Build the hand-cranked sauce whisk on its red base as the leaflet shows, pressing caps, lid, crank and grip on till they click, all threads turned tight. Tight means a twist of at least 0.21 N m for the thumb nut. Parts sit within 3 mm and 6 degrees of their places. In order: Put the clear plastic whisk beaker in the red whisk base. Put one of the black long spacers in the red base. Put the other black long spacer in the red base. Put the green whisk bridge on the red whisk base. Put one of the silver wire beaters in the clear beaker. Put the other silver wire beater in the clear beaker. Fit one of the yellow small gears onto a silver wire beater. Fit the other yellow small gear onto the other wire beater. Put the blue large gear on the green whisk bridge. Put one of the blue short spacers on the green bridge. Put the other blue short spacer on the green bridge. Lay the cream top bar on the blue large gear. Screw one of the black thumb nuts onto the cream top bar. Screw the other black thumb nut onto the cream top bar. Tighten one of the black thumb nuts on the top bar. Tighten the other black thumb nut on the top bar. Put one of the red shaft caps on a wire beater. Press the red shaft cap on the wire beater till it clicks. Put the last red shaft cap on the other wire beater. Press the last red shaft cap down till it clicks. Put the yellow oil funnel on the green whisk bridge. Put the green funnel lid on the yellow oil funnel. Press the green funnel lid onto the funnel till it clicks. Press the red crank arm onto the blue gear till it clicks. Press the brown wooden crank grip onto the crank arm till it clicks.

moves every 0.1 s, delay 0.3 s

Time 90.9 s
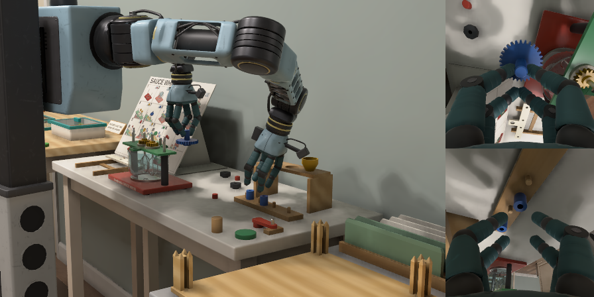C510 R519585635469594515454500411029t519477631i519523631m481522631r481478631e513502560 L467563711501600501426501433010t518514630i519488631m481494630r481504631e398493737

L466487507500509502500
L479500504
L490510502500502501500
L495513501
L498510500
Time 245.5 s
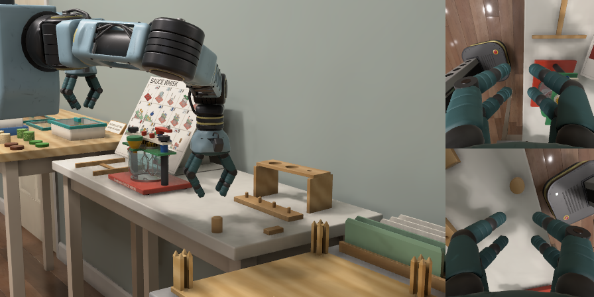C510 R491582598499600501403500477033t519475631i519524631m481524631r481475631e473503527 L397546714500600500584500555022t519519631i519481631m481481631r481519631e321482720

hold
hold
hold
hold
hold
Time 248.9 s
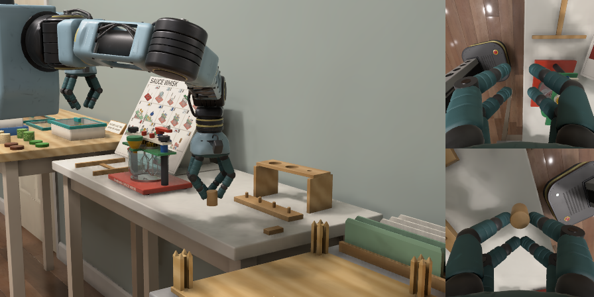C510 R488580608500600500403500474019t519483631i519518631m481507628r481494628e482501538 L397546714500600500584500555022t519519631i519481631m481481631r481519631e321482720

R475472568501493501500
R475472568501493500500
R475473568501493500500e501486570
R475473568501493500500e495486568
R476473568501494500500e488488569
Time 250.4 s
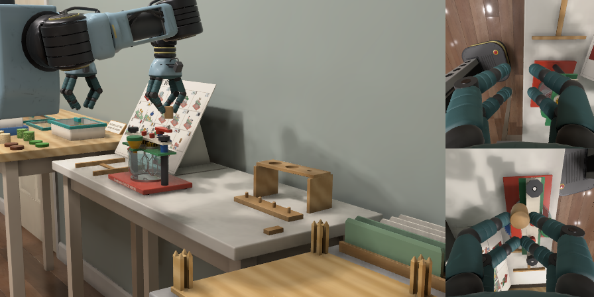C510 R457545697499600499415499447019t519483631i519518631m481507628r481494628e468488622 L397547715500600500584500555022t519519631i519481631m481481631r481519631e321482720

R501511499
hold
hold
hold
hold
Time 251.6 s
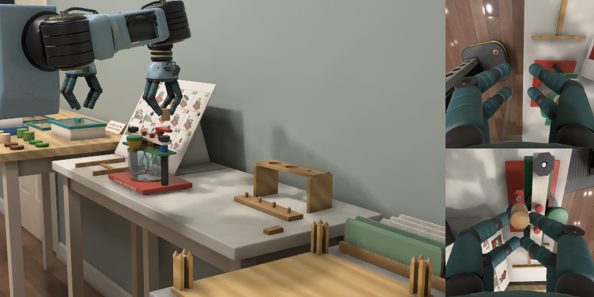C510 R456549701499600499416499446019t519483631i519518631m481507628r481494628e466491625 L397547715500600500584500555022t519519631i519481631m481481631r481519631e321482720

hold
R504501494501500500500
R507502490501500501500
R507504489
R504506492
R501508496
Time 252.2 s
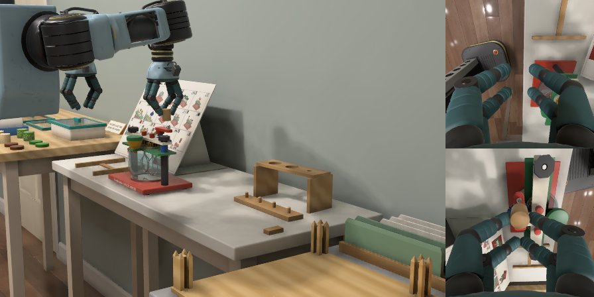C510 R456549700499600500416500446019t519483631i519518631m481507628r481494628e467491624 L397547715500600500584500555022t519519631i519481631m481481631r481519631e321482720

R500509498
R500509499
R500509498
hold
hold
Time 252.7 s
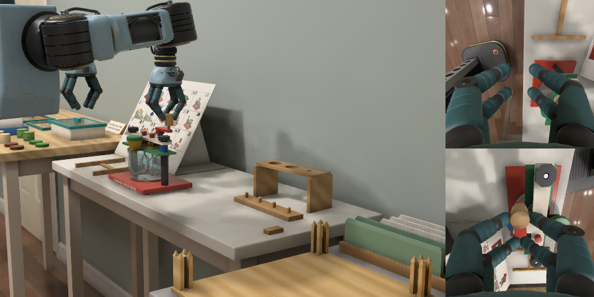C510 R458553698499600500416499446019t519483631i519518631m481507628r481494628e469492622 L397547715500600500584500555022t519519631i519481631m481481631r481519631e321482720

hold
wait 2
R500503499t500511496i500484493m500492496r500508496
R500506498t500522490i500468482m500477485r500523485
R500509498t500533480i500454465m500464469r500536469
R500510499t500534478i500453461m500462465r500537465
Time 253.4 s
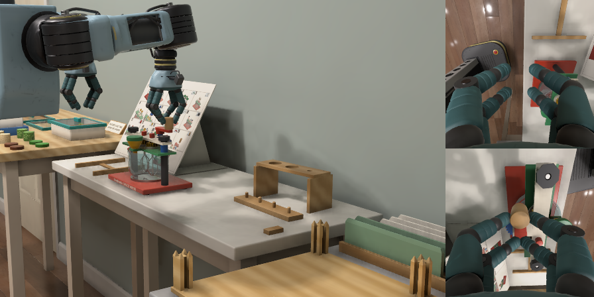C510 R458555698499600500416499446019t519483631i519518631m481507628r481494628e470493622 L397547715500600500584500555022t519519631i519481631m481481631r481519631e321482720

R499509500501500501500t500534478i500453460r500537465
hold
R499507500
hold
R499504500
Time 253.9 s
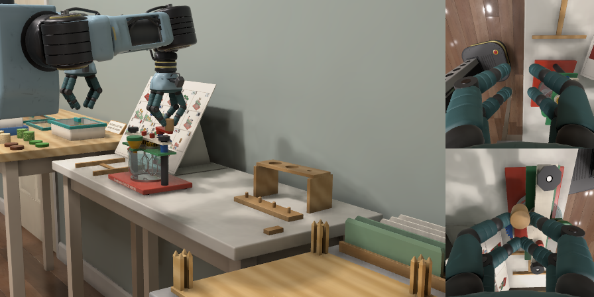C510 R458556697499600500416499446015t519484629i519516630m481505627r481496627e470494622 L397546714500600500584500554022t519519631i519481631m481481631r481519631e321482720

R499500500
R499498500
R499496500
R499495500
R499495499
hold
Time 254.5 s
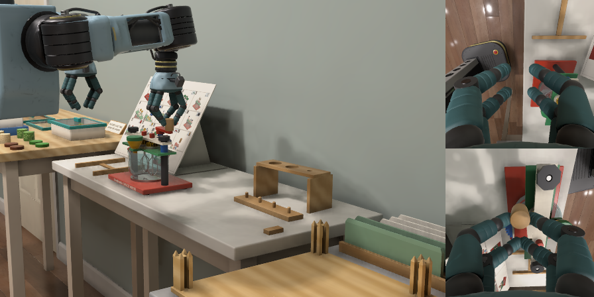C510 R458556698498600500416499446015t519485629i519516630m481505627r481496627e470494622 L397547715500600500584500555022t519519631i519481631m481481631r481519631e321482720

hold
R500498498
hold
hold
R500501498
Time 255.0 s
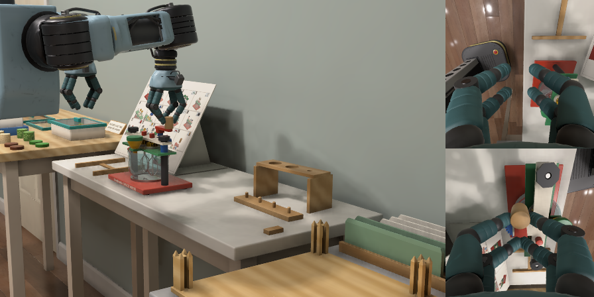C510 R458555698498600501416499446016t519485629i519516630m481505627r481496627e470493622 L397546715500600500584500555022t519519631i519481631m481481631r481519631e321482720

R500502498t500527486i500460474m500469476r500530476
Rt500510497i500485494m500488494r500512494
Rt500499500i500501500m500501500r500499500
hold
hold
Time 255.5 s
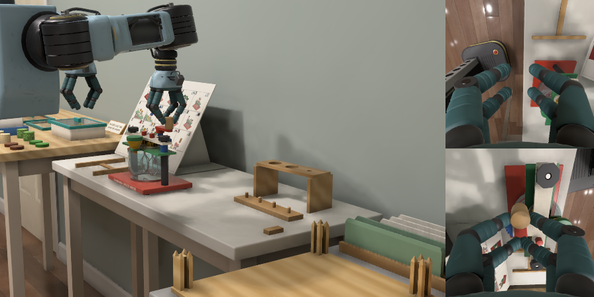C510 R458555698498600501416499446017t519484630i519517630m481506628r481496627e470493622 L397546715500600500584500555022t519519631i519481631m481481631r481519631e321482720

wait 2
R500498498t500493500i500505499m500511501r500488501
R500496498t500490501i500507500m500514502r500485503
R500492499t500490501i500508500m500514502r500485503
R500487498t500498501i500502501m500509502r500490502
R499478495r500494501
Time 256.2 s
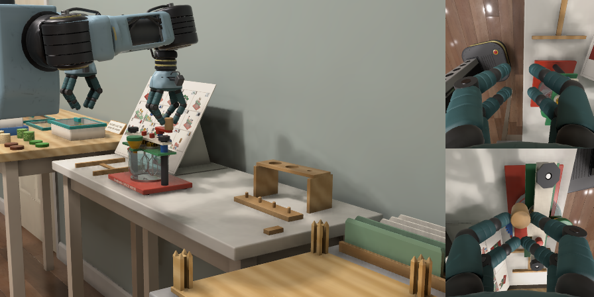C510 R458555698498600501416499446026t519479630i519521630m481512629r481490628e470493621 L397546715500600500584500555022t519519631i519481631m481481631r481519631e321482720

R497470489500500499500t500495501i500506501m500510501r500489501
R494463479t500488500i500513500m500515500r500484500
R491460469499500499500i500512500r500486500
R491462466499500499500m500509500
R492468469499500499500
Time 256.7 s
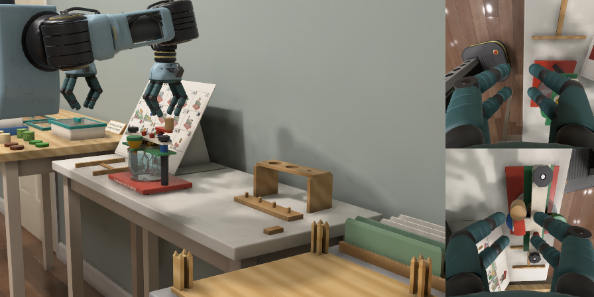C510 R457546696499600501416499446040t519471631i519528631m481526631r481474631e472488619 L397547715500600500584500555022t519519631i519481631m481481631r481519631e321482720

R494483478
R496496487
R498503494
hold
hold
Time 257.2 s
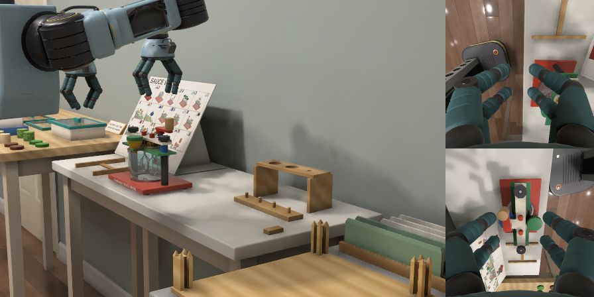C510 R454533684500600501416501446059t519462631i519538631m481538631r481462631e476482610 L397546715500600500584500555022t519519631i519481631m481481631r481519631e321482720

hold
hold
hold
hold
hold
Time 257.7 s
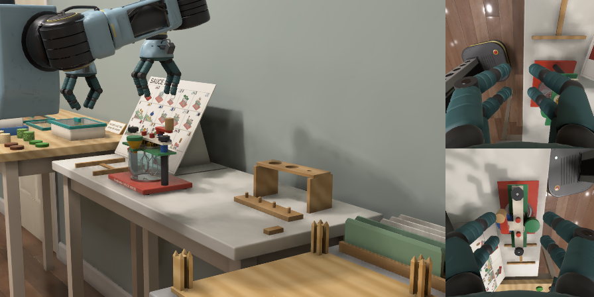C510 R454534684500600500416500446059t519462631i519538631m481538631r481462631e477482610 L397546715500600500584500555022t519519631i519481631m481481631r481519631e321482720

hold
hold
hold
hold
hold
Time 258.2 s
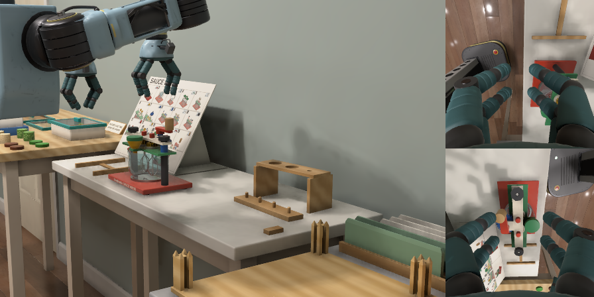C510 R454534684500600500416500446059t519462631i519538631m481538631r481462631e477482610 L397547715500600500584500555022t519519631i519481631m481481631r481519631e321482720

done
